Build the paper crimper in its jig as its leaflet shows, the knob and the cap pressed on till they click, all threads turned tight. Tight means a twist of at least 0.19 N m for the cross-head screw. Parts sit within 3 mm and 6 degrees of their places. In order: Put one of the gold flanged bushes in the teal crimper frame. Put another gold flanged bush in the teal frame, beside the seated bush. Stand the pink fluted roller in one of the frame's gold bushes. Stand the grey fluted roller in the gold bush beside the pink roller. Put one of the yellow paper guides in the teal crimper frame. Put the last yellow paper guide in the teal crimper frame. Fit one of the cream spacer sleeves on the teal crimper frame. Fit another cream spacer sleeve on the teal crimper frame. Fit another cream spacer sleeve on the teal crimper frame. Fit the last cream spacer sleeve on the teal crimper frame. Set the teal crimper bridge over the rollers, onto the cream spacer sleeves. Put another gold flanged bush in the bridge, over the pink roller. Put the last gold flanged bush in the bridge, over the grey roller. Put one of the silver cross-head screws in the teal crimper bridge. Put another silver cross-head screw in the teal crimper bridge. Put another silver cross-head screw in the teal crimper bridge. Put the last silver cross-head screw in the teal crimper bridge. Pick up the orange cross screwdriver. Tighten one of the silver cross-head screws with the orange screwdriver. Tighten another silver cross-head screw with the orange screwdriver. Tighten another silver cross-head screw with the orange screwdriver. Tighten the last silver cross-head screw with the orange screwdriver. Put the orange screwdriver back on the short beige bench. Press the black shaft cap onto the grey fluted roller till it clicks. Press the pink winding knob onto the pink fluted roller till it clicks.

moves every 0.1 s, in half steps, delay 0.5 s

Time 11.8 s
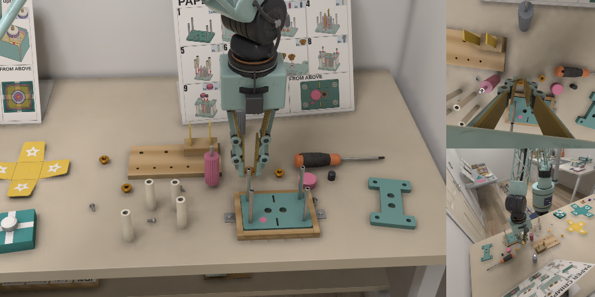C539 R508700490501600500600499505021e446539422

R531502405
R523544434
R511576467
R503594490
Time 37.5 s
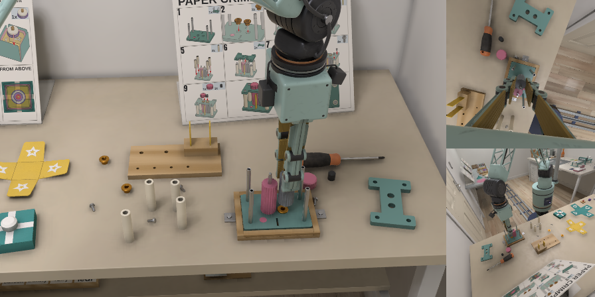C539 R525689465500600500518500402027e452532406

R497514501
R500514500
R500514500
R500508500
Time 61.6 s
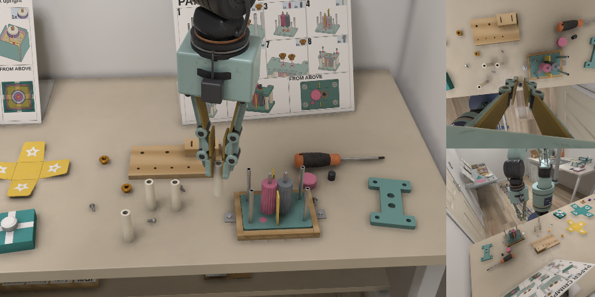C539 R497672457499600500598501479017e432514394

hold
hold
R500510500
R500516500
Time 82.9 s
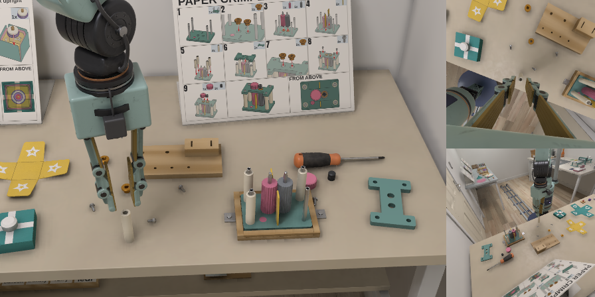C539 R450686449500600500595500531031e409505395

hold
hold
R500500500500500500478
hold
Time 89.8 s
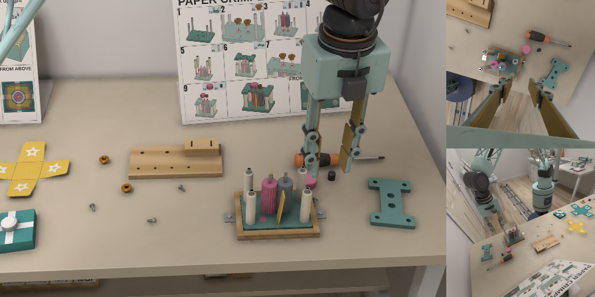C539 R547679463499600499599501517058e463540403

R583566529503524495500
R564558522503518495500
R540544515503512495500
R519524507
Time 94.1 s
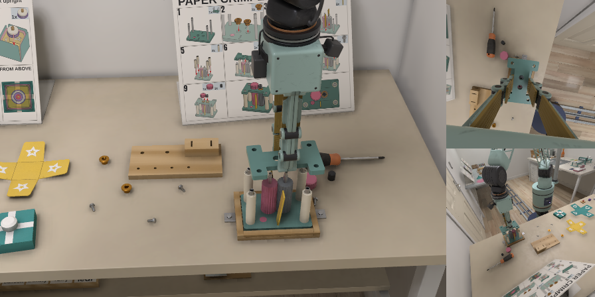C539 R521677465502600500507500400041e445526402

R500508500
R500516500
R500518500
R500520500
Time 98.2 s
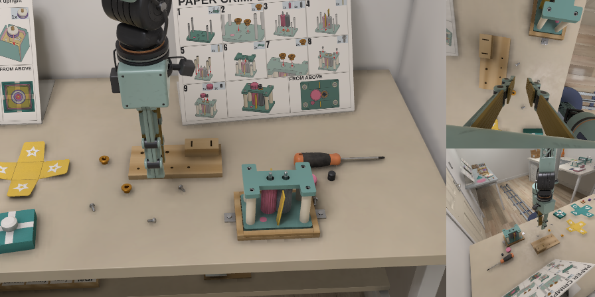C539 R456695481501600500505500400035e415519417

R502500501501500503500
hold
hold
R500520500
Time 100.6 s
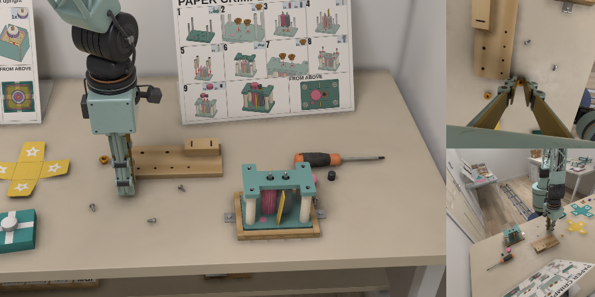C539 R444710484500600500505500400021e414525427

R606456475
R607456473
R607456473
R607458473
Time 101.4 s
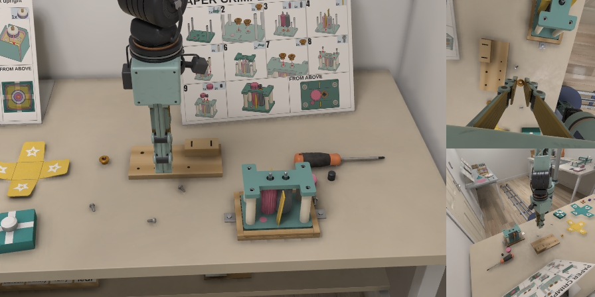C539 R471688477498600500505500400021e424518410

R611478473
R607490473
R574510481
R537528489
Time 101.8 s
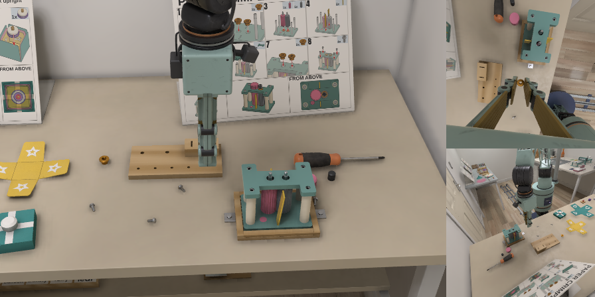C539 R493679471498600500505500400021e432519404

R510526499
hold
hold
hold
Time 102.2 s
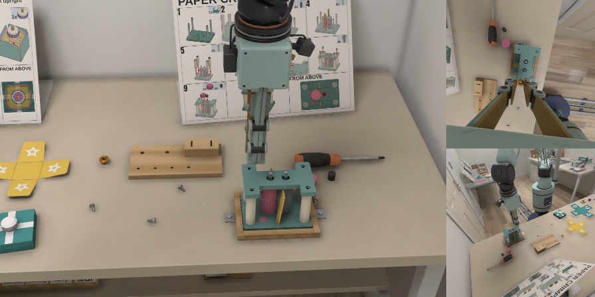C539 R514674466498600500505500400021e443524402

R502504501
R503510499
R501514498
R500516500
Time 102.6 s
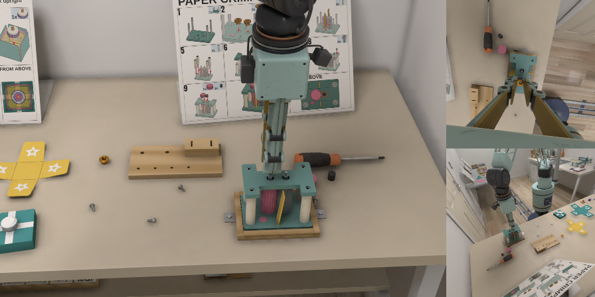C539 R516678465500600500505500400021e444525403

R499516502
R500518500
R498518499
R500516500
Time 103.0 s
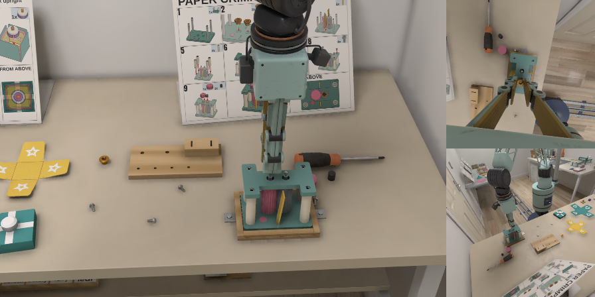C539 R517679465500600499505499400021e445526403

R500512500
R500508500
hold
R500502500
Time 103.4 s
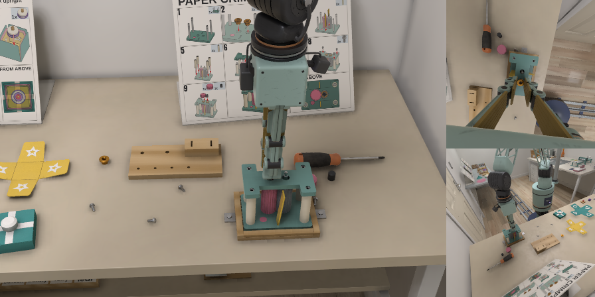C539 R517683465500600499505499400021e446527404

hold
hold
R500500500500500500510
R500500500500500500509
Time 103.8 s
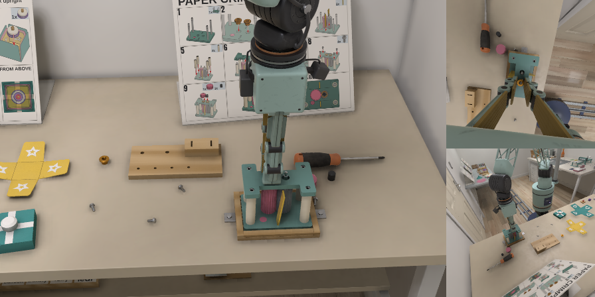C539 R517685465500600500505500400021e446528405

hold
hold
hold
hold
hold
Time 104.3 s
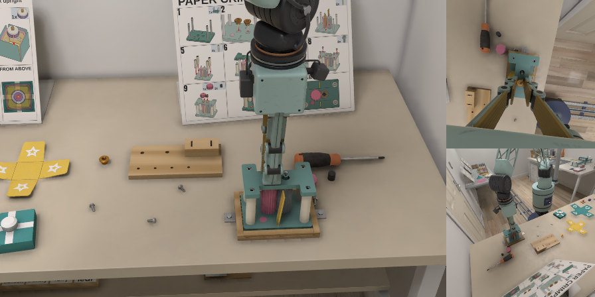C539 R517685465500600500505500400030e447528405

hold
R500482500
R495462501500500500505
R472448511
R447456526
R418482540
R400508547
R392526552
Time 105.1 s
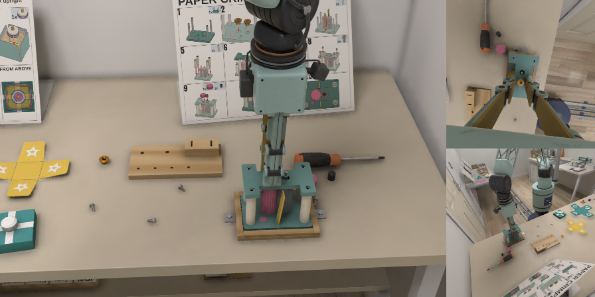C539 R517683465500600500505500400030e445526404

R392530552
R393530550
R393532550
R393534550
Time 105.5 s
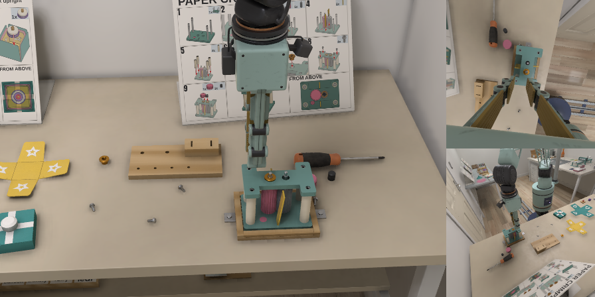C539 R504677471501600500505500400035e435521406

R393534550
R395536551
R393536550
R395536551
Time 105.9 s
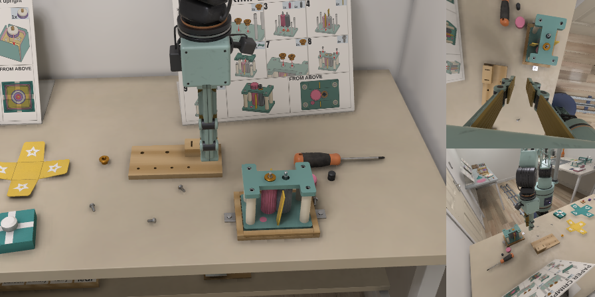C539 R482683481501600499505499400035e425521413

R393534550
R393536550
R397536548
R422532537
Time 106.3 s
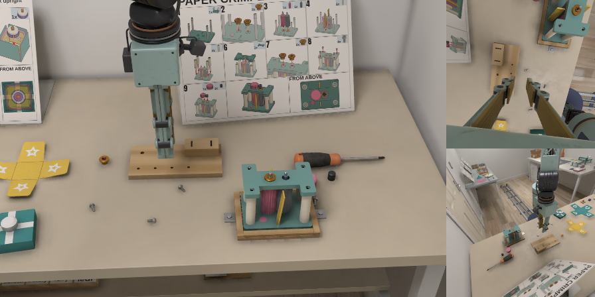C539 R460690492501600499505499400035e415522422

R451528524
R479518511
hold
hold
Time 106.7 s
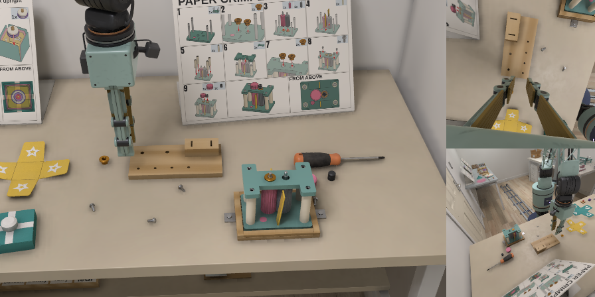C539 R438697502501600499505499400035e405525432

hold
R499500502
hold
hold
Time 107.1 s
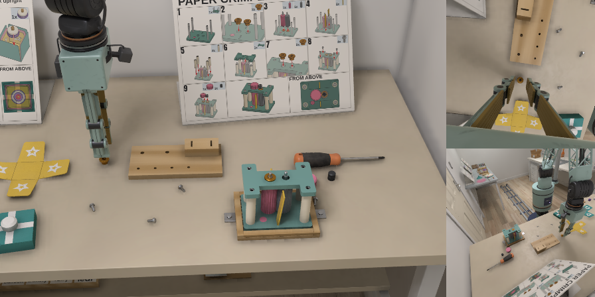C539 R429702506501600499505499400035e402528435

R499500502
hold
hold
hold
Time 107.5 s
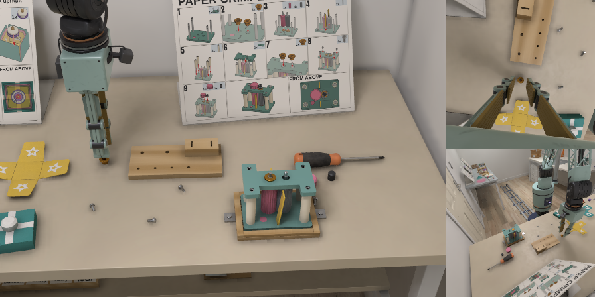C539 R429702506500600500505500400035e402528435

R500518500
R501534498
R501542498
R499530497
R498516499
hold
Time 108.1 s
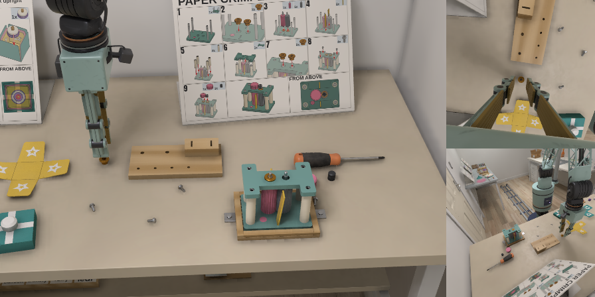C539 R429702507500600500505500400035e402528436

hold
R500500500500500500478
R500500500
hold
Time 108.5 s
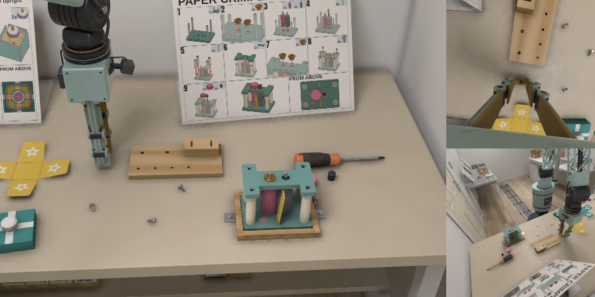C539 R429709506500600499505499400035e404532439

hold
hold
hold
hold
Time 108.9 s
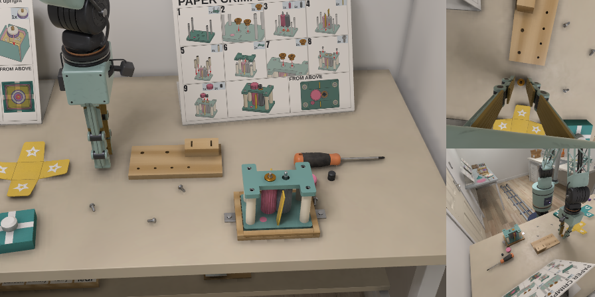C539 R429710506500600500505500400034e404531439

hold
hold
hold
R501500498
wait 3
R500482500
R504460498
R522440490
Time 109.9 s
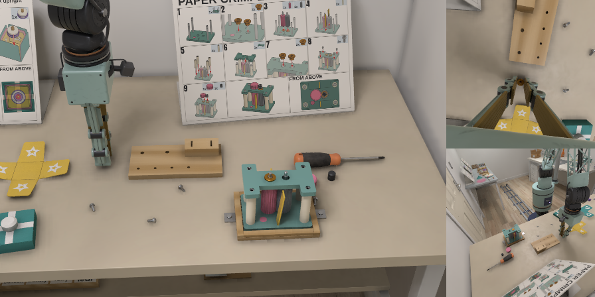C539 R429710506500600500505500400021e404531439

R546434481
R574444470
R595454459
R606466456
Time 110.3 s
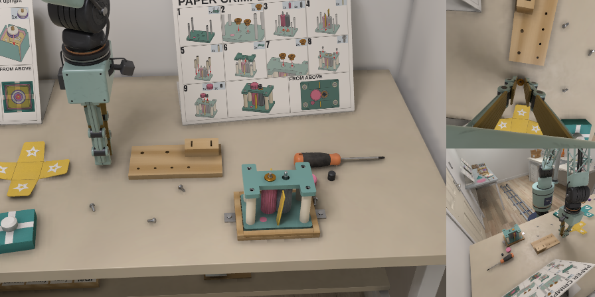C539 R429706506500600500505500400021e403529437

R609466454
R608466455
R607468454
R607464454
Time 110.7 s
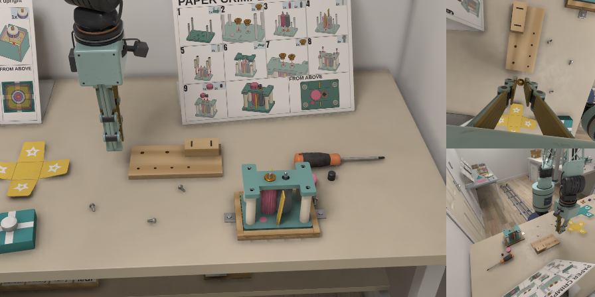C539 R443694500499600500505500400021e409523427

R608466453
R608466455
R608468455
R609472454
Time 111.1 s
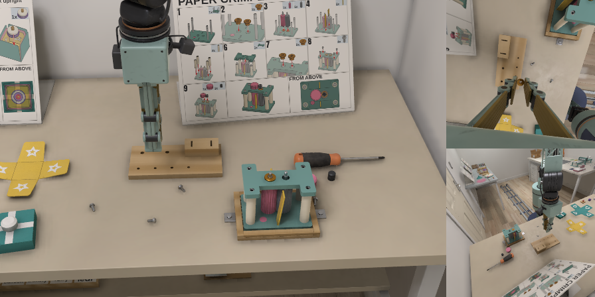C539 R464687491498600501505501400021e419521419

R609474454
R609478454
R609482454
R609488454
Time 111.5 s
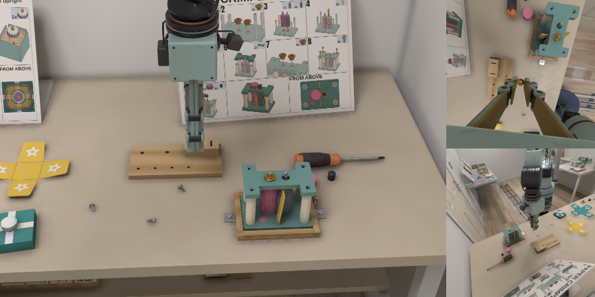C539 R486680482498600500505500400021e429521411

R604494455
R572510469
R536528487500500496500
R510528499
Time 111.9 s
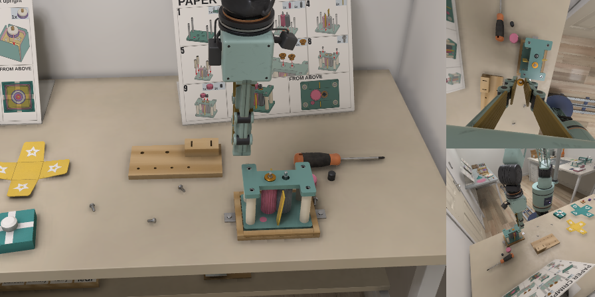C539 R509675472498600500505500400021e439523405

hold
R497500501
hold
hold
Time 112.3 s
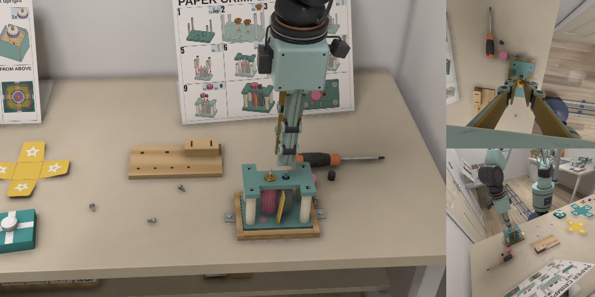C539 R524676465498600500505500400021e449528402

R500504500
R498510499
R498516499
R500516500
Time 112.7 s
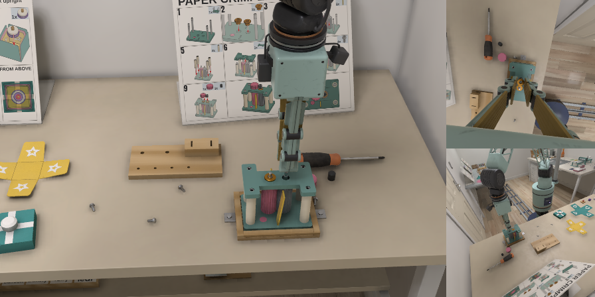C539 R524678465500600500505500400021e448528403

R500516500
R500518500
R498518499
R500516500
R500512500
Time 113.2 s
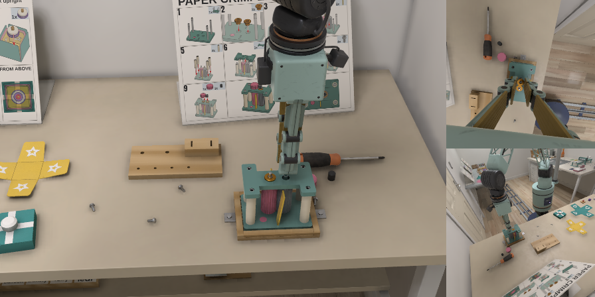C539 R524680465500600500505500400021e449529403

R500510500
hold
hold
hold
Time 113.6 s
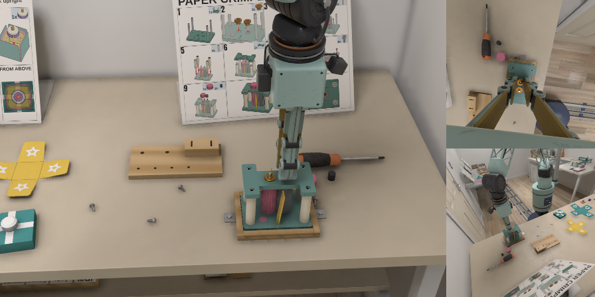C539 R524683465500600500505500400021e450530404

R500500500500500500510
R500500500500500500509
hold
hold
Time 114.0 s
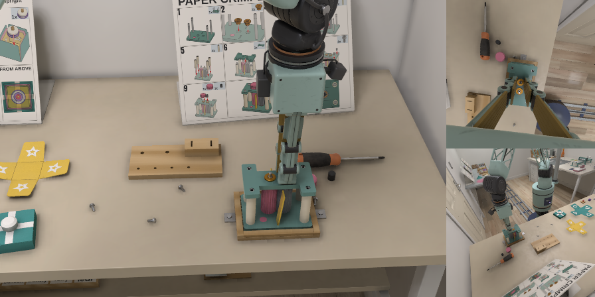C539 R524685465500600500505500400021e450531405

hold
hold
R500482500
R496462502500502500487
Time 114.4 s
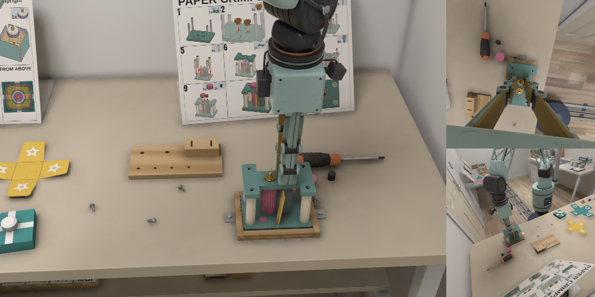C539 R524685465500600500505500400030e450531405

R472448511500510500500
R444456523500520500500
R412478534499532502500
R396500541499540502500
R389520545499542502500
R387526544499542502500
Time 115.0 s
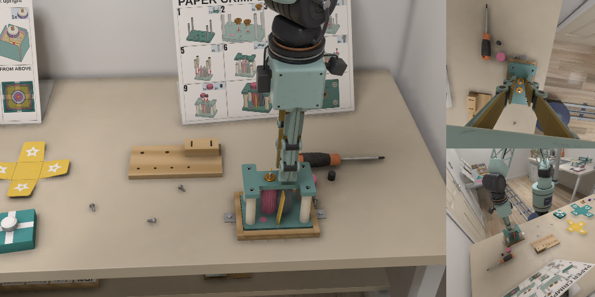C539 R523680466500600500504500400017e447527403

R394540541499540502500
R397554539501538503500
R403568538501536503500
R409572534501532503500
